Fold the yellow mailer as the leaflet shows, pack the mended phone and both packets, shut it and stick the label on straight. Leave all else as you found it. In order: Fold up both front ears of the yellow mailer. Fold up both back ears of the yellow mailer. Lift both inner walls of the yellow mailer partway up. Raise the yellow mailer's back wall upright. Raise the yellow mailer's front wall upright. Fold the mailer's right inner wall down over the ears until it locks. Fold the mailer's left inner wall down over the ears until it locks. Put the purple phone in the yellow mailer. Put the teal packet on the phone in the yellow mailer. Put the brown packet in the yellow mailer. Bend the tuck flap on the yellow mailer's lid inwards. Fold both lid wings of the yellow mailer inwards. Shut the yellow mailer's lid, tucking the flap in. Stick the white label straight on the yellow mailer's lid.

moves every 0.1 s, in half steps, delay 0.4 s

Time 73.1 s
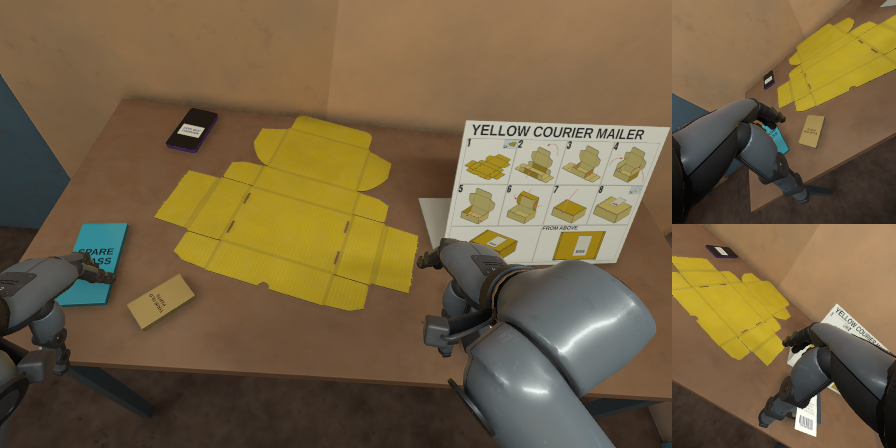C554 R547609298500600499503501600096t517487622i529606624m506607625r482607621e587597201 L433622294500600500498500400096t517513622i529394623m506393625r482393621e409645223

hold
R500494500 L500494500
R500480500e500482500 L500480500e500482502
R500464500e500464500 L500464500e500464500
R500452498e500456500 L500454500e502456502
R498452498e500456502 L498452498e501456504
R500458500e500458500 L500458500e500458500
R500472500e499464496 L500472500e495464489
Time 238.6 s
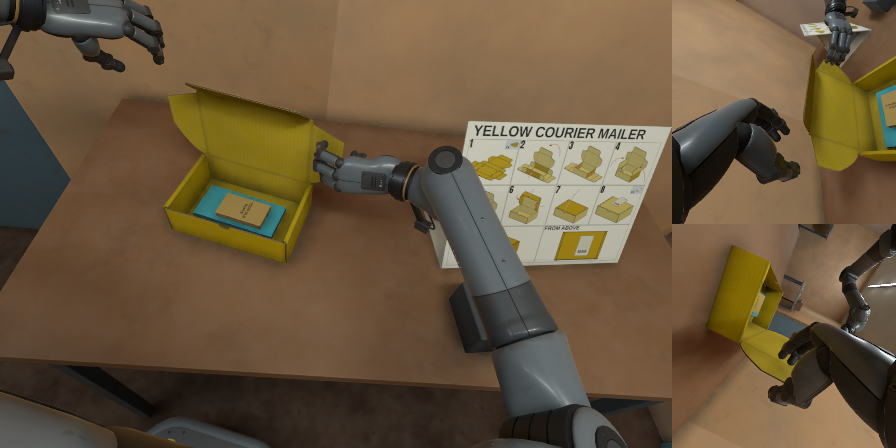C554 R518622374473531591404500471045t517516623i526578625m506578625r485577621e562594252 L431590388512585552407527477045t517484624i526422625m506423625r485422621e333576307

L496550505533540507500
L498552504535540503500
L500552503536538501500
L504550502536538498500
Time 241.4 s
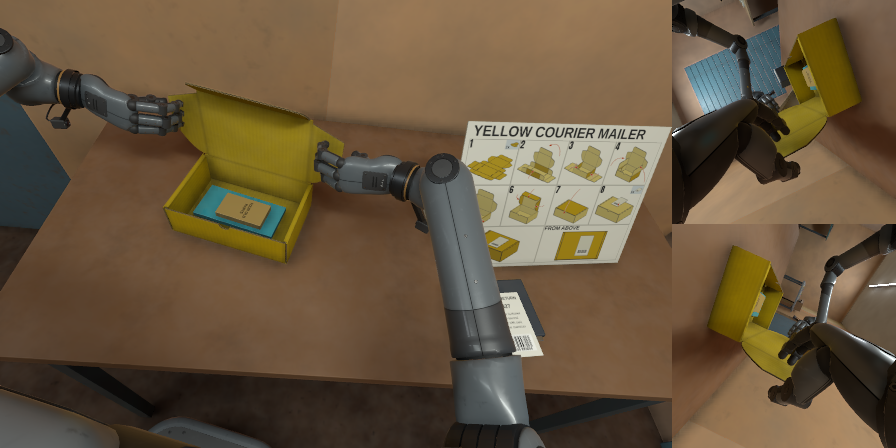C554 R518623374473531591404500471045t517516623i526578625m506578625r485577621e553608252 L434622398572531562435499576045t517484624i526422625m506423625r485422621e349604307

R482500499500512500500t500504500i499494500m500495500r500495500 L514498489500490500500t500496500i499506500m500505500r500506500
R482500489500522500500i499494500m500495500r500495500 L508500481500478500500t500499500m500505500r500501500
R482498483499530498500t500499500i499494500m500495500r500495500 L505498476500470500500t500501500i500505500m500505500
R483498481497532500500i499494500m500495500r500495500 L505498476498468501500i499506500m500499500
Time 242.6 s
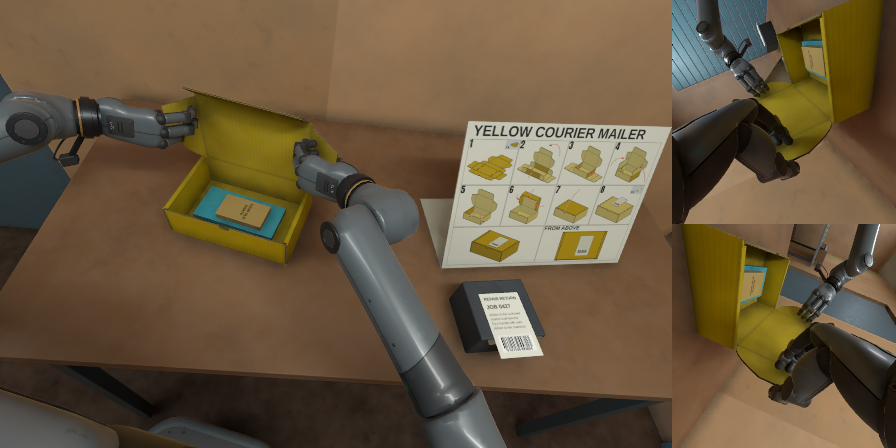C554 R509623372513534593401500513027t516516624i524557625m506564624r485569621e553611241 L440623391540535585410499543030t517483624i524443625m506431625r485429621e339600298

R456502498494534502500t501516497m500497499 L536506475494464502500t501481497i500504497m500504499r500503499
R456504501492526503500t501512497i500496499m500496499r500498500 L537504477493472500500t501486497m500503499
R461504502492514503500i500496499m500496499e445514517 L533502480493484500500t501489497i500505499m500504499r500501500
R471504502492508503500t501507498i500496499r500498500e479504516 L526504488493492500500t501492498m500504500
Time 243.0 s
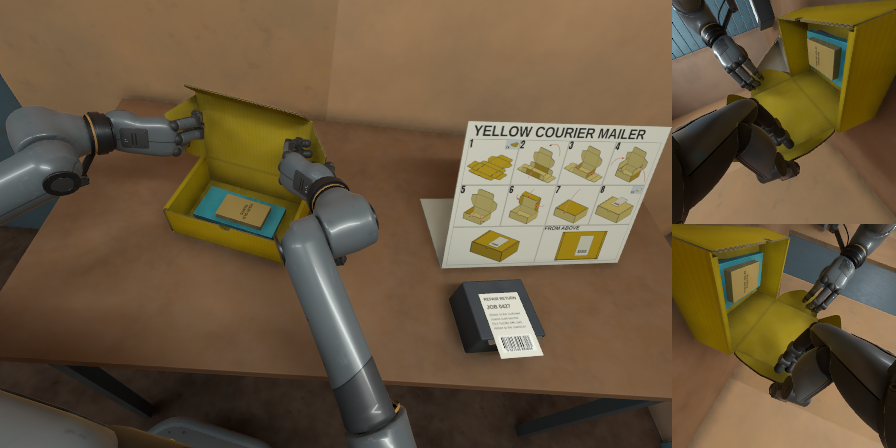C554 R504622370532536588406500534016t517524623i524550623m506561624r486568621e534626239 L444622387521536591403500523024t517481624i524448624m506432625r485430621e349617288

R481504502494506502500t501507498i500495498m500498500e495500514 L520504493493494500500t501492498i500504499
R488504501497502502500t500508498i500494498m500498500r500498500 L512504493t501491498i500505499m500503500
R493504498 L504504492498500501500r500501500
R496508491500500500500i499494498r500498499 L499508488t501490497i499506498m500503499
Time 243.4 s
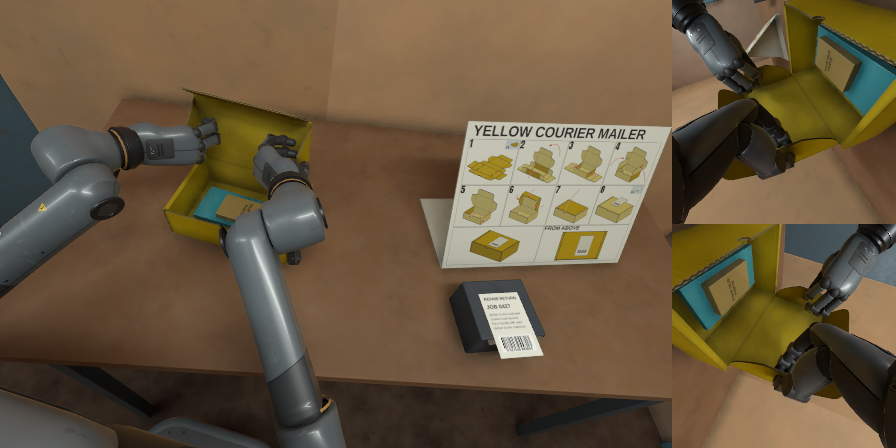C554 R496623370545541580413500549003t517533622i524548623m506557623r486566621e514634242 L451622382505541591400500506008t517469622i524452622m506436623r486432620e368630280

R496512485502500499500t501509498i499493498m500499500 L496514485501500502500t501489497i499507497
R494518479503500498500m500499500r500499500 L495522476506500501500m500502500
R492528473505498496500t502510498i499492497m500498500 L493528470507502500500
R493536470506498495500 L490536467506504501500i499507497
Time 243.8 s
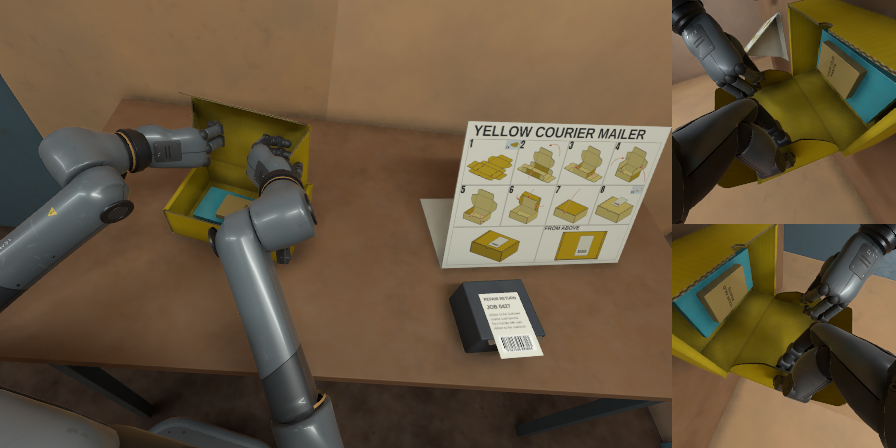C554 R494624369546543578414500550002t517533622i524548623m506554623r486564621e513634243 L452623381504543590400500504006t517469622i523453624m506440623r486433620e372632279

R494540472508496494500t502511497m500498500r500499500 L490542470507504502500t502489497
R495544474506496495500i499491496 L492548473508504501500i499508497m500501500
R497548477506496495500 L492550476508504501500
R498544484508496497500 L492546483506504501500
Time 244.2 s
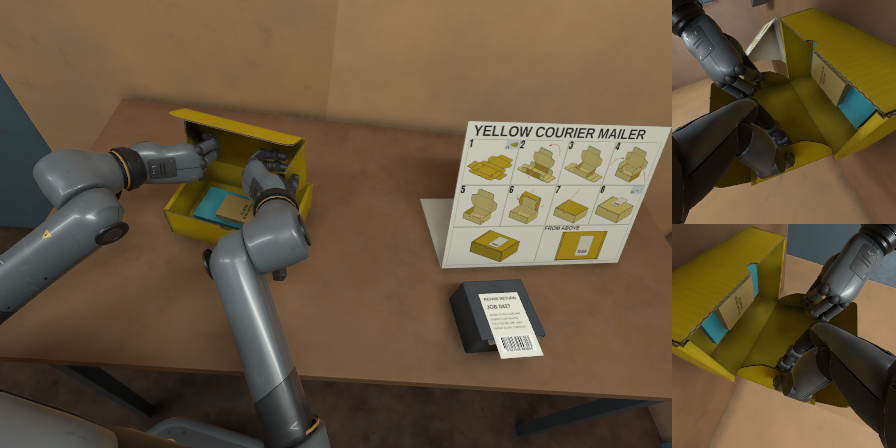C554 R492627364546539580413500550001t517532622i524548624m506553623r486562621e512635237 L451627375504539592400501505005t516469622i523453624m506442623r486433620e370632272

R498536491505496496500 L494538489504504499500
R500520497 L499524496
R500508500500498500500 L500512500500502503500
R501504502
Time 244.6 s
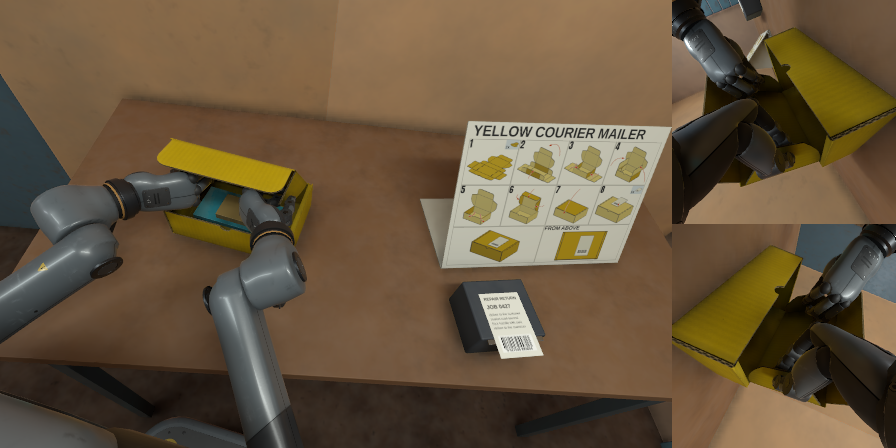C554 R491636358545533583412500547001t517532623i524548624m506551623r486562621e510635226 L449635370507532594400500507005t516469622i523453624m506443623r486433620e366632262

hold
Rt501508498i499494498r500499500
R506502501499494498500t500502499i500498499r500499500
R512500496499488498500t500499500i500501500m500501500r500501500
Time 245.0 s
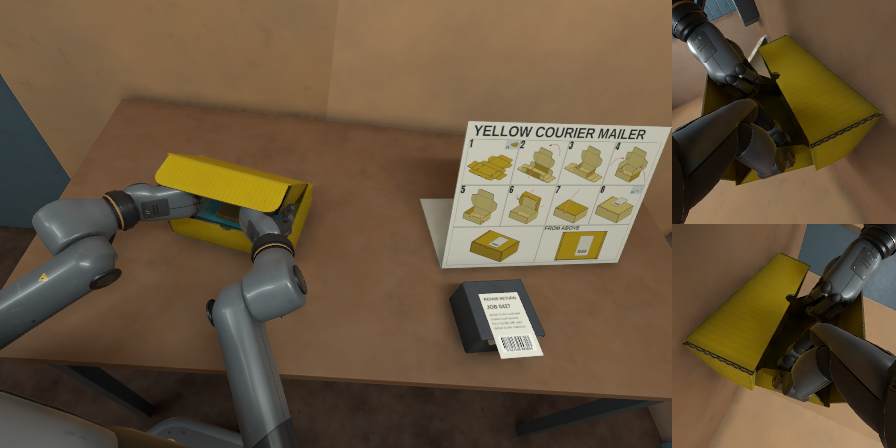C554 R491639357544530585411500546001t517532623i524548624m506551623r486562621e510634222 L448638369509530595400500509005t516469622i523453624m506443623r486433620e364631259

R518498494500484500500t500499500m500502500r500502500
R521494494500482500500t500499500i500502500m500503500r500503500 L503506500
R521496494498480501500t500498500i500503500m500503500r500504500
R517494489500480500500t500494500i501509501m500509501r499507500 Lt503488497i499509496
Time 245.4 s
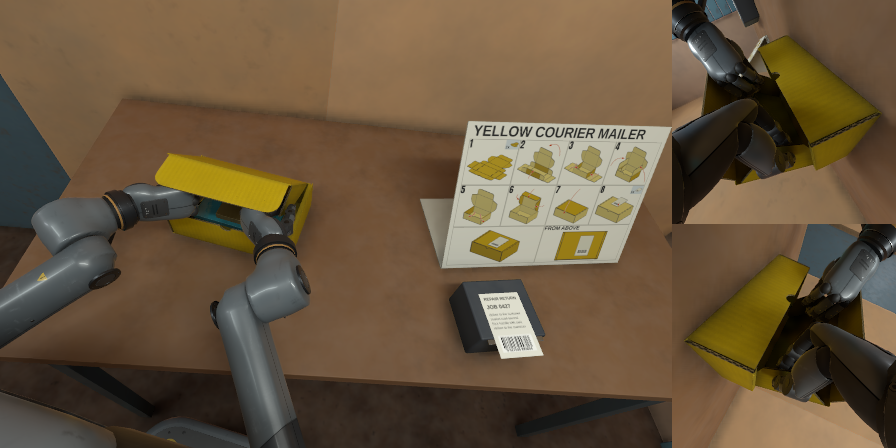C554 R491639357541530586410500543002t517531623i524548624m506551623r486561621e512634222 L448638369509530595400500509004t517469622i523453624m506443623r486433620e364631259

R511496474500484500500t500488500i502516500m500515501r499511500
R503494458500490500500t500485500i502520500m500519501r499513501
R498496441498496501500t500485500i502523500m500518501r499514501
R501496432497500502500t500492501r499509500
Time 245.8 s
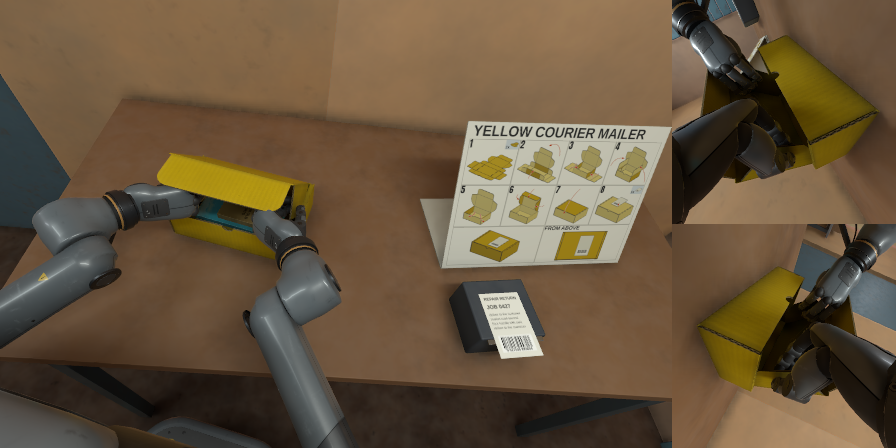C554 R495638355529531591405500530008t517528623i524551624m506555623r486565621e531627223 L448638369509530595400500509004t516469622i523453624m506443623r486433620e364631259

R527496427488508507500t500498500r500503500
R556496432480518513500t500502500m500502500r500499500e504460426
R579496455472524519500t500503500r500498500e511462449 Li499510496m500501500
R588494481465530524500e524468485
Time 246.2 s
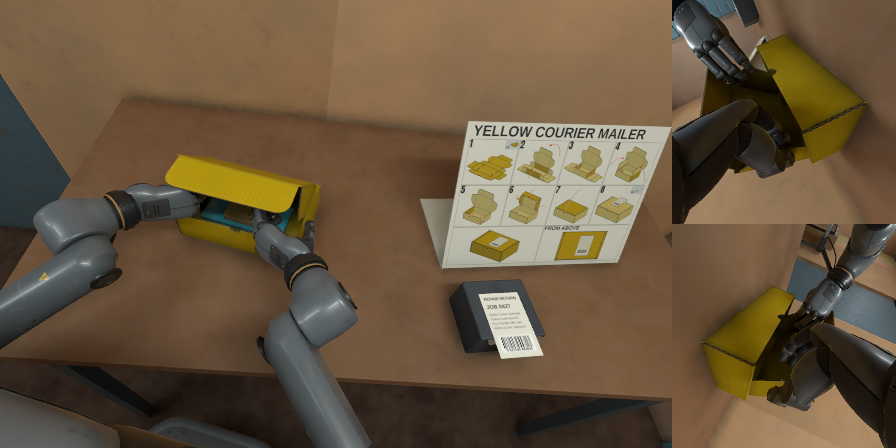C554 R496637345523532592403499524048t517511623i526576624m506577624r484581622e540620216 L448638369509531595400500510003t516468622i523453624m506443623r486433620e364631259

R582486505465532527500e529482515
R568476524466534528500e527498542
R553466540468534527500e525512569
R540456555469534529500
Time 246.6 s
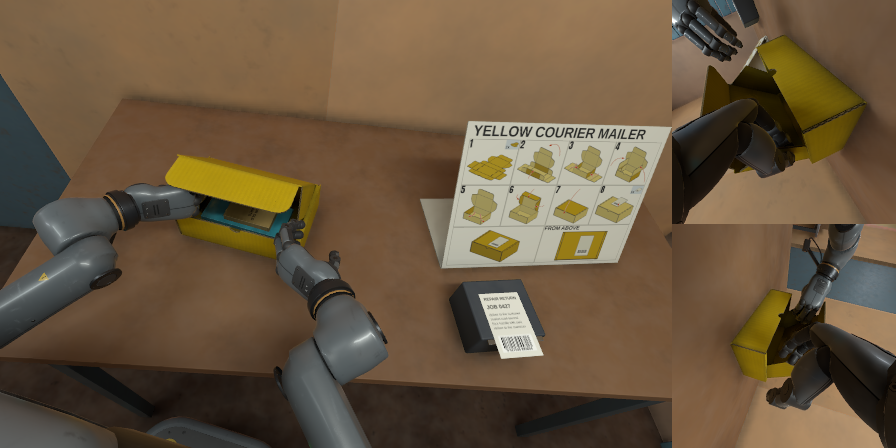C554 R509637332530550581408494538051t517512624i527580624m506580624r484581621e542612201 L448638368509531595400500510003t516468622i523453624m506444623r486433620e364631260

R518450564471536532500
R495448566474536532500
R462448559476536531500
R432450546477534530500
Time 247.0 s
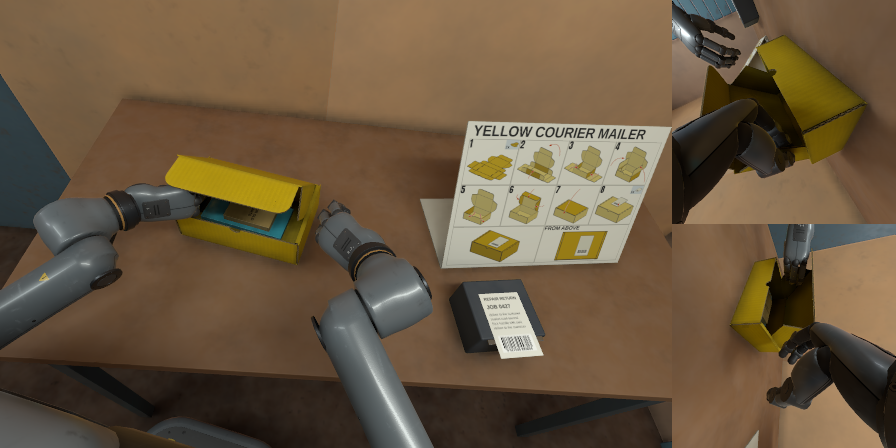C554 R524631337535575557423488562051t517513624i527580624m506580624r484581621e548610210 L449638368509531595400500510003t516468623i523454623m506444623r486433620e364631259

R415456534481532527500
R405464524484528525500
R401470515487526522500
R400472508489524521500
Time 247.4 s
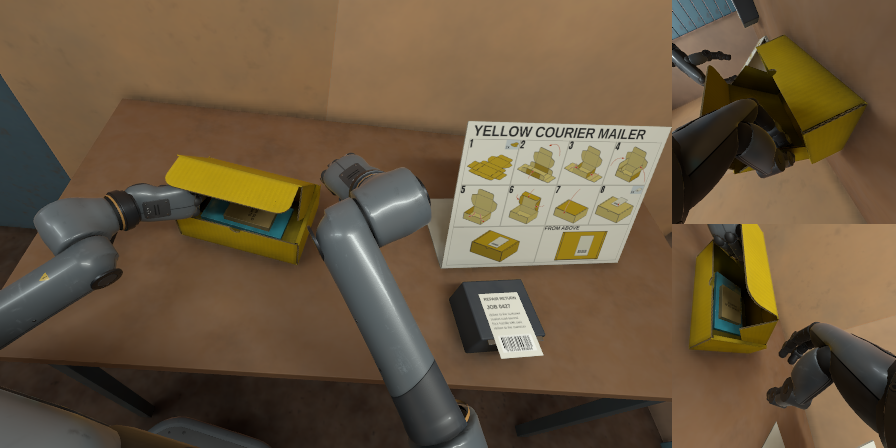C554 R519621350526591532447486583051t517513624i527580624m506580624r484581621e549615237 L449638368509531595400500509003t516468623i523454623m506444623r486433620e364631259

R398474505490520520500
R397478503492520519500
R397484503492520516500
R396492506495520514500
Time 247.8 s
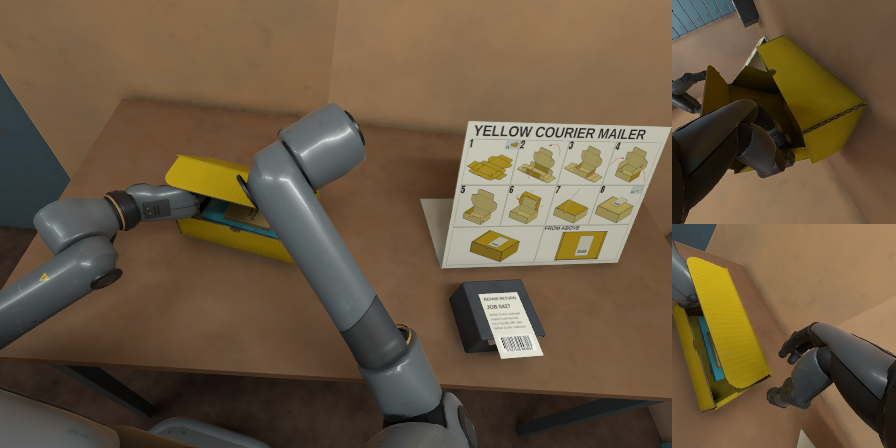C554 R498613354513598516468489594051t517513624i527580624m506580624r484581621e540618260 L449638368509531595400500509003t516468623i523454623m506444623r486433620e364631259

R398508515497520510500
R404522523498518504500e449488542
R417528523500516503500e474474542
R439524519501514502500e495468536
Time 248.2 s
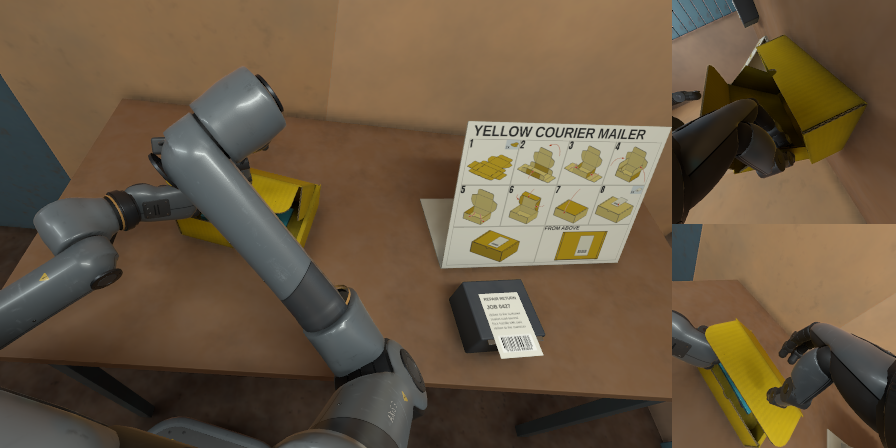C554 R474609355502600508485492599051t517513624i527580624m506580624r484581621e527618274 L449638368509531595400500509003t516468623i523454623m506444623r486433620e364631259

R470512510e501480522
R492504503
hold
Lt504488498i499510496m500501500
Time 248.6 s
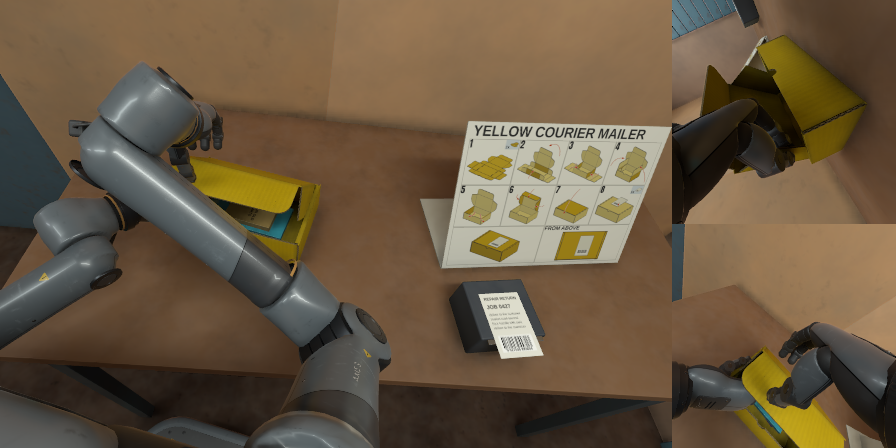C554 R454613359500600507499493600051t517513624i527580624m506580624r484581621e516615284 L448638368509531595400500510003t516468623i523454623m506444623r486433620e364631259

R503502500498500501500 L498502501500502500500t503492498i499507497
R514512502493504500500 L492500499500508500500t501498499i500502499m500500499
R522520503493506500500 L489496496500516500500t500501499i500499500m500499500r500499500
R516516501496504501500 L485492486500522500500t500502500m500497500r500498500
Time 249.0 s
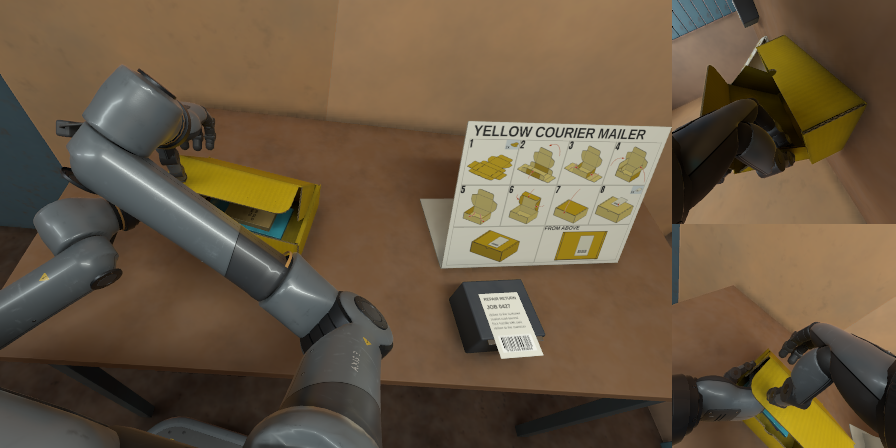C554 R452614360500600507501493600051t517513624i527580624m506580624r484581621e516612287 L449638368509531595400500510003t516468623i523454623m506444623r486433620e364631259

R504510499 L482490473500522500500t500502500i500499500r500497500
Rt499500500 L483488458500514500500t500503500m500496500r500497500
L479490443t500507500i501494500m500493501r499494500
Rt499501500 L462494436493496500500t500512501i502481500m500487502r499490501
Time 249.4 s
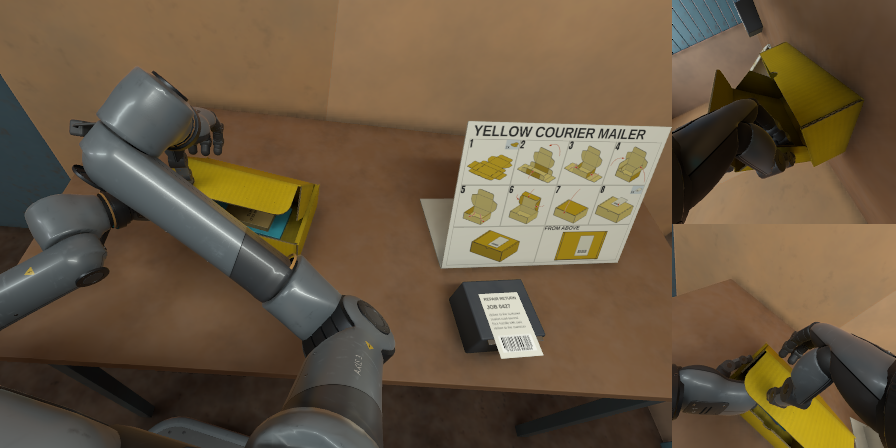C554 R455617360500600504504496600051t517513624i527580624m506580624r484581621e517613286 L447638367517531594402500518005t517469622i524451624m506444623r486432620e357628263

L441498442486492501500t500516501i503470500m500484501r499484500e466462428
L424508472472488503500t500518501i502477500m500482501r498483500e455450461
Rt499500500 L415520504460484507500t500513500i501485499m500487500r499487500e452446503
L425526530456480508500t500506500i501494500r500495500
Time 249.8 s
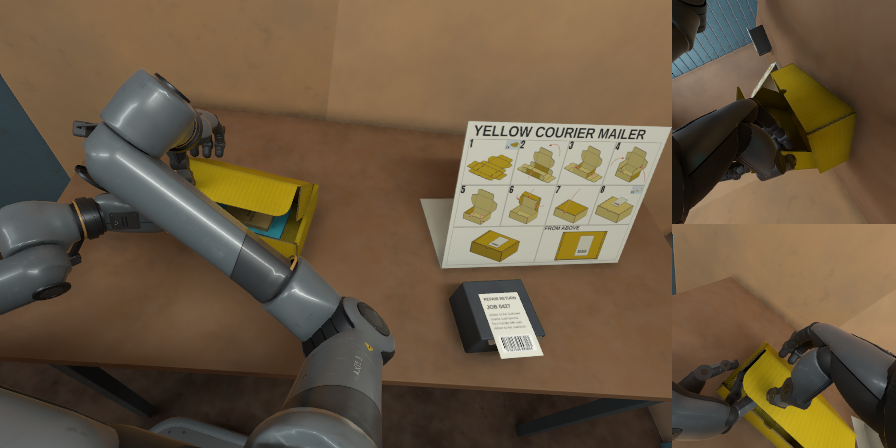C554 R455618360500600503504497600051t517513624i527580624m506580624r484581621e517614285 L442637357524532592403500526016t517474623i524446625m506437623r485427620e344619262

R501502502 L442526546454478505500t500500499m500497500r500501500
L460524560451474502500t500498500r500503500
L478520570452472499500t500498500r500504500
L494518578455472497500r500504500
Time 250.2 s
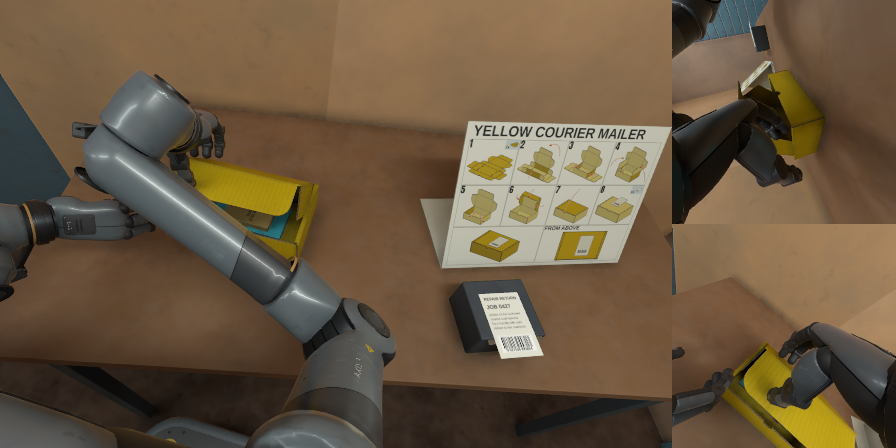C554 R455618360500600503504497600051t516513624i527580624m506580624r484581621e517613285 L425640353514553584401501515058t517493624i527418625m506418625r483408621e334608254

L509516584457472493500r500504500e544526597
L523514586456472488500r500503500e558528599
Rt501501499 L530512583456472488500r500502500
L535508579456474485500
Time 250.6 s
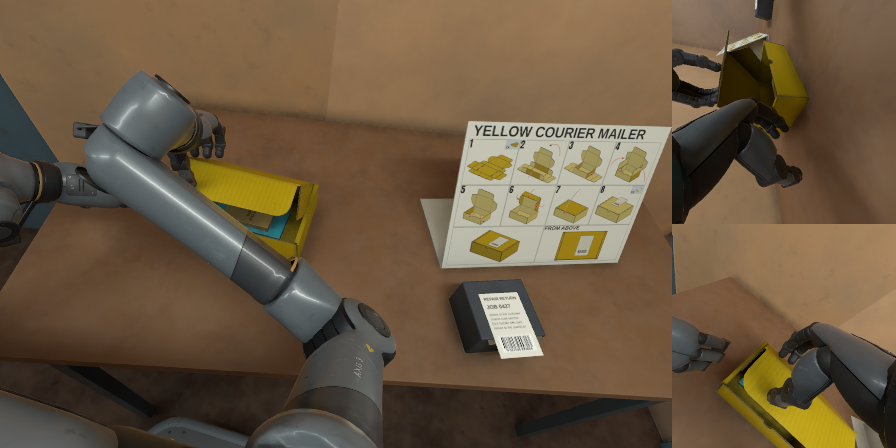C554 R455618360500600503504497600051t516513624i527580624m506580624r484581621e517613285 L417646366499580560400502495059t517491623i527416625m506416625r484412621e332606270

Rt501501500 L539506571457476483500
L544502562455476481500
L550500555455478481500
L555500546457480480500
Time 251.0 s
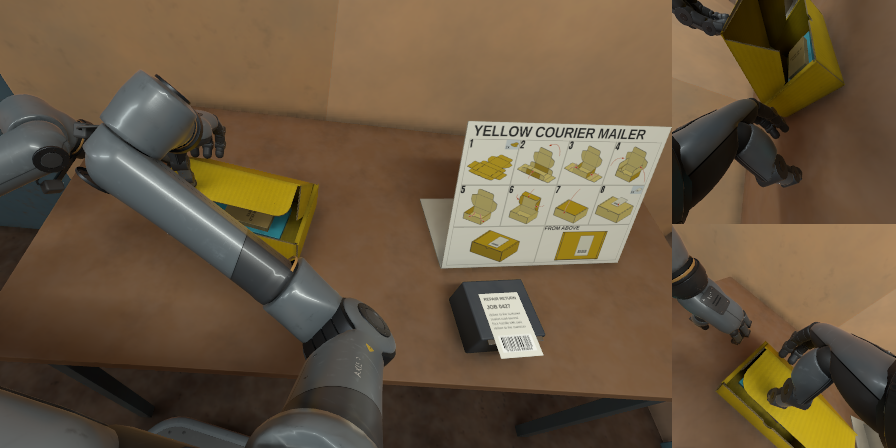C554 R455618360500600503504497600051t516513623i527580624m506580624r484581621e517614285 L422650383496596529404504473058t517491623i527416625m506416625r484415621e344611292

L561500534461482479500
L575506506472488483500
L581512481484494492500
L555510470495498496500
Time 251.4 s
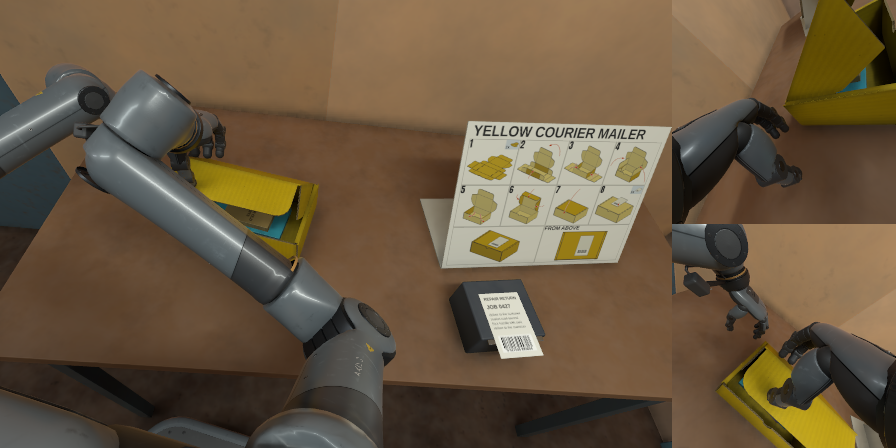C554 R455618360500600503504497600051t517513623i527580624m506580624r484581621e517614285 L433651395507600494411504455058t517491623i527416625m506416625r484415621e360610310

L525506473
L506504485
hold
hold
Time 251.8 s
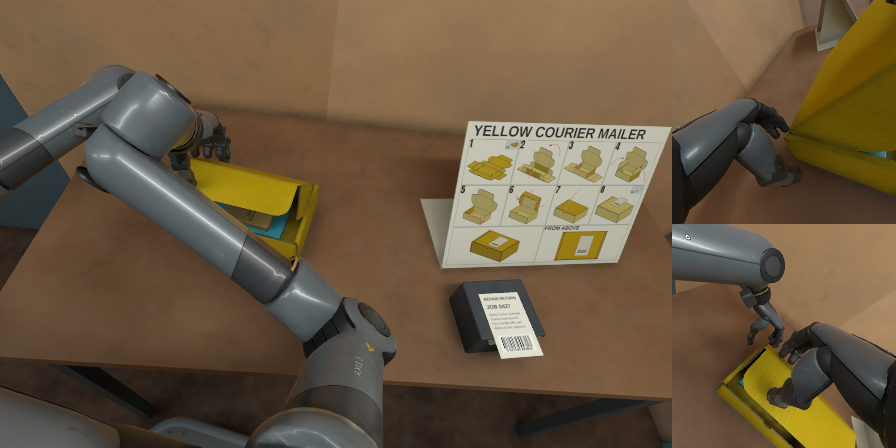C554 R455618360500600503504497600051t517513623i527580624m506580624r484581621e517614285 L449652394518596476415503448058t517491623i527416625m506416625r484415621e374610318

L500500500
R500504500
R498516497497500500500t499501500 L493500498500498500500
R498528497497502500500 L490500497500496500500
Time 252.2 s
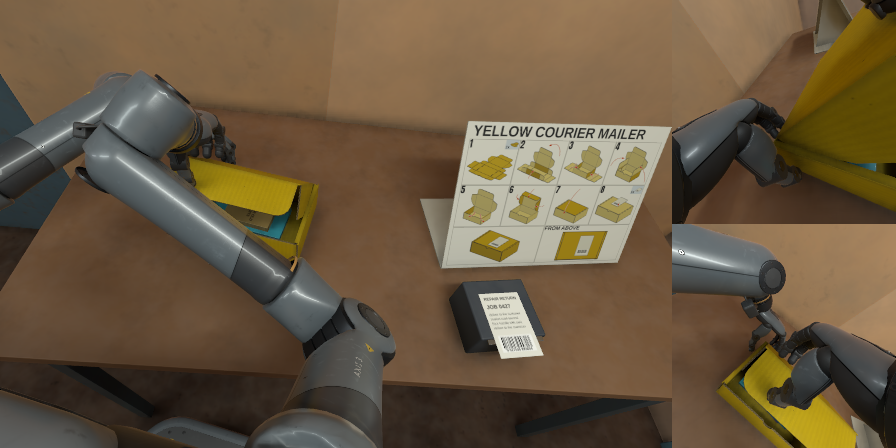C554 R455618360500600503504497600051t517513623i527580624m506580624r484581621e517614285 L451653392518596477415504447058t517491623i527416625m506416625r484415621e374611316

R498536501497504500500 L493500498
R503538508500506500500 L499498498
R506534511508508501500
R506532515517508499500i500499501
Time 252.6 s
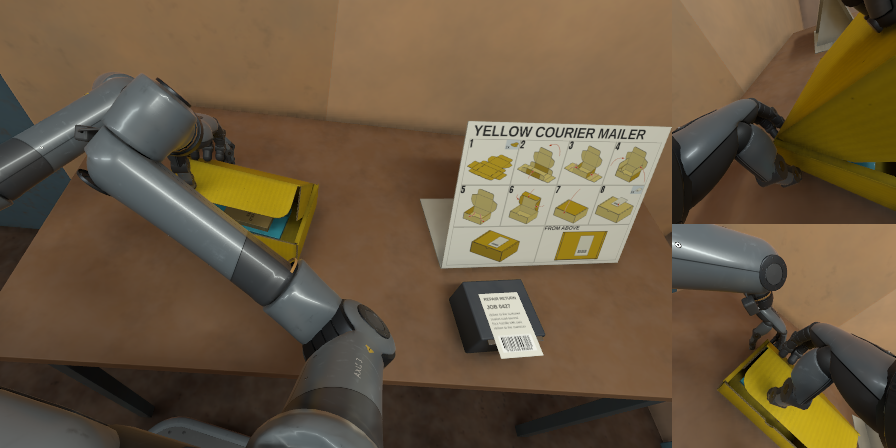C554 R455620360500600502504498600051t517513623i527581624m506580624r484581621e517614285 L450653391518596477416503446058t517491623i527416625m506416625r484415621e373612316

R508524517528506497500
R506518515530506497500t501506500i500498500r500495500
R504510509519504498500t501509500i500496499m500498500r501494500
R502506506
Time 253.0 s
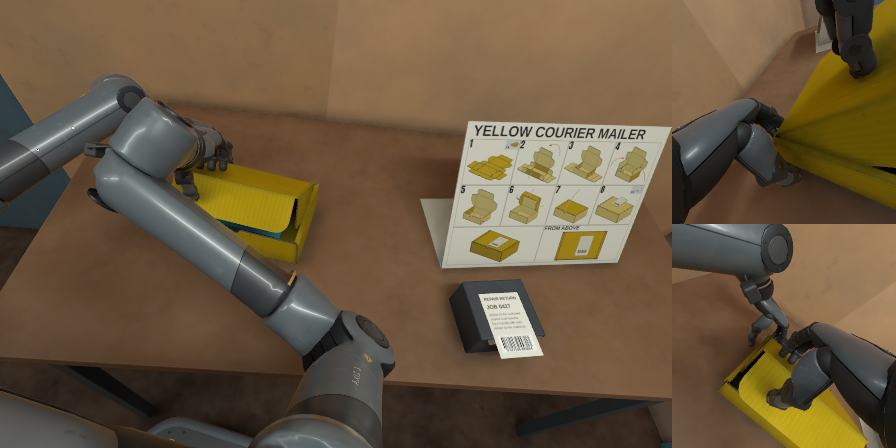C554 R456627361500600506509494599054t516510624i527581624m506581624r484581621e517616282 L450653391519596478416504446059t517491623i527416625m506416625r484415621e372612315

Rt500503500i500502500m500501500r500503500
hold
hold
Rt501503500r500502500 Li500502499
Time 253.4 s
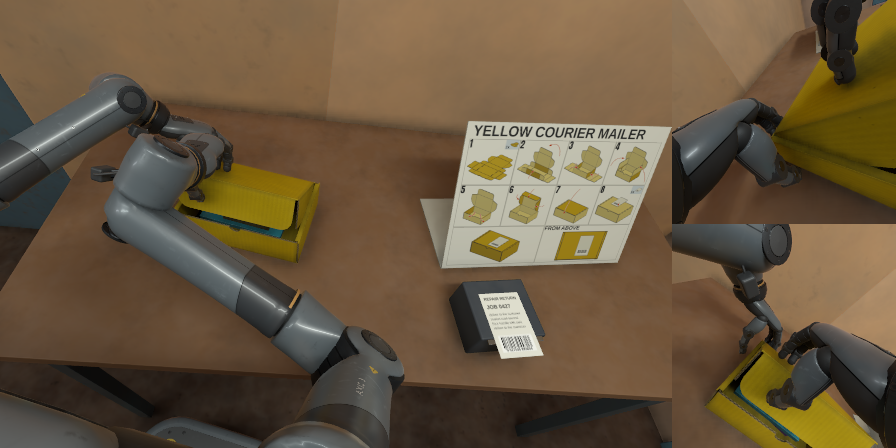C554 R457630364502598521512479597051t517511624i526578624m506579624r485576621e520618278 L450653391519596478416504446059t517491623i527415625m506416625r484415621e372612315

Rt501504500
R502504503 Li500503500
R503508508497502500500t501505500
R504516512497504500500
R503524508507504500500t500506500
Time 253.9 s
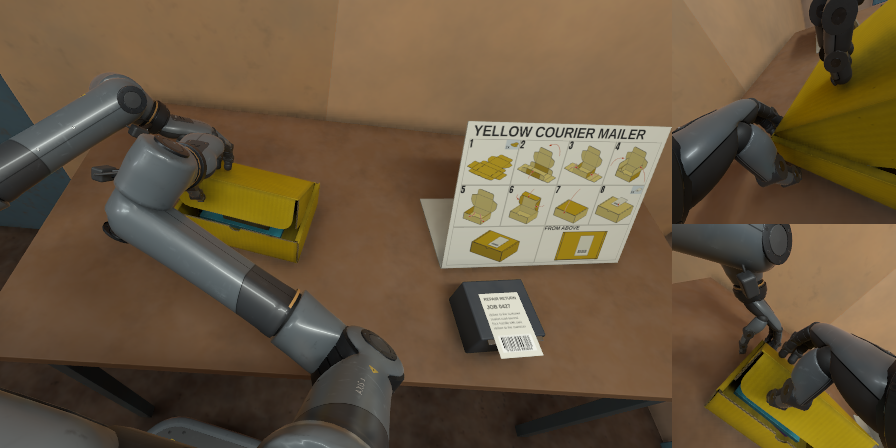C554 R457630364502598521512479597053t517511623i527580625m506581624r484580621e520618278 L450653391519596478416504446059t517491623i527415624m506416625r484415621e372612315

R503532498519502498500t500507500e517508477
R503532490528502497500e524510469 Li500503500
R500532487532502496500t500507500
R499528488529500495500t500507500 Li500504500
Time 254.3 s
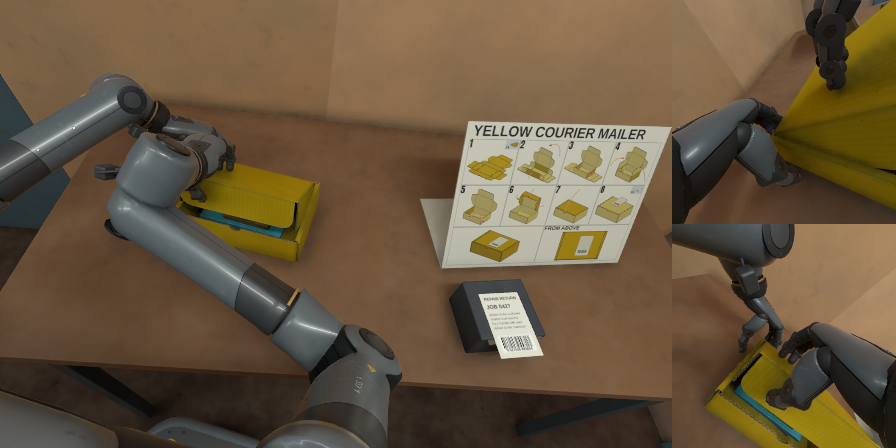C554 R457632365503598520514480597053t517510623i527580625m506581624r484581621e519618278 L450653391519596478416504446059t517491623i527415625m506416625r484415621e372612315

R498522491522500496500
R499512496513500498500m500499500
Ri500498500
hold
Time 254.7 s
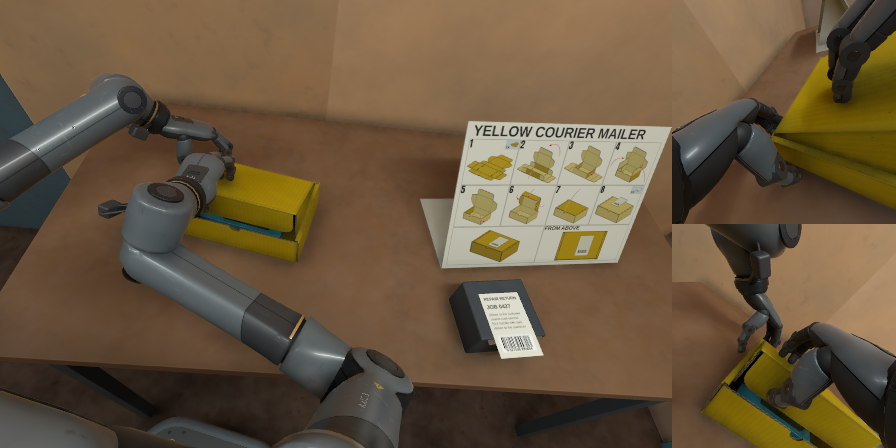C554 R457638363506592539514461591052t517512624i527581625m506581624r484581621e523621272 L450653391519596478416504446059t517491623i527415625m506416625r484415621e372612315

hold
R508492497496504501500t500501500i500502500m500503500r500504500
R512482489491506502500t500494500i501508500m500510500r499509500
R507484482491504502500t499486500i501515500m500515500r499513500 Li500504500
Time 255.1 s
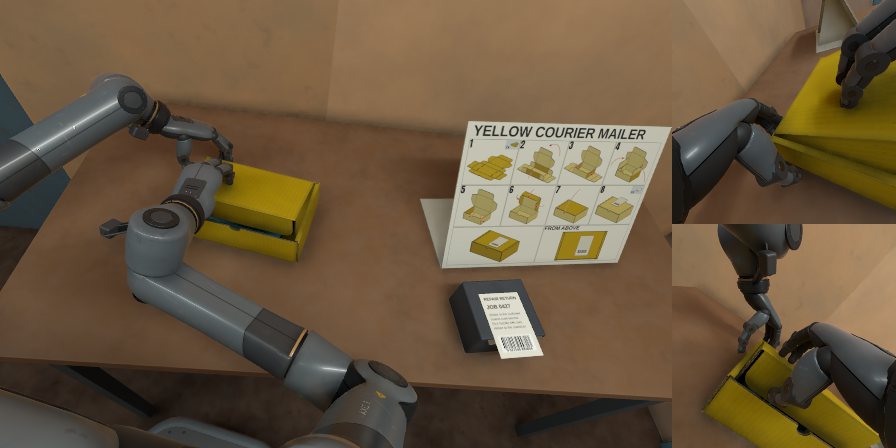C554 R457640362507588546514453587051t517514624i527582625m506581624r484581621e524622269 L450653391519596478416504446059t517491623i527416625m506416625r484415621e372612315

R501492482493502500500t499486500i501511500m500510500
R497500482493500500500i500505500
R495508484493500500500t500497500 Li500501500
R496524488494500502500i500499500
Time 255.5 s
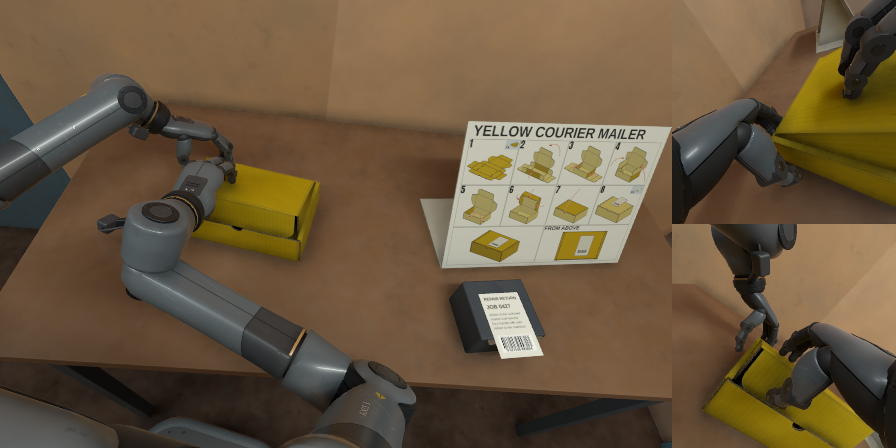C554 R458638360507590542516457589062t517509624i527587625m506588624r484587621e524622269 L450653391519596477416504446058t517491623i527416625m506416625r484415621e372612315

R498540491494500502500e502504493
R498542491491500502500m500499500 Li500500501
R500532493491500502500
R499524496491500502500i500499500 Li500499500
